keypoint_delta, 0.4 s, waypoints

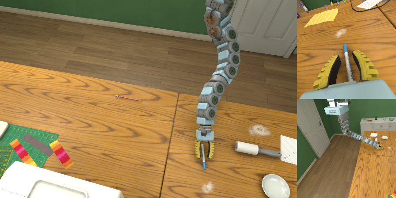R 279 1087 422, -5 57 -82, -100 0 6, 37. Base. Camera 1107, 0 81 59, 100 0 0

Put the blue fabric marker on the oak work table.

R501507498496500500505501500 B500500500
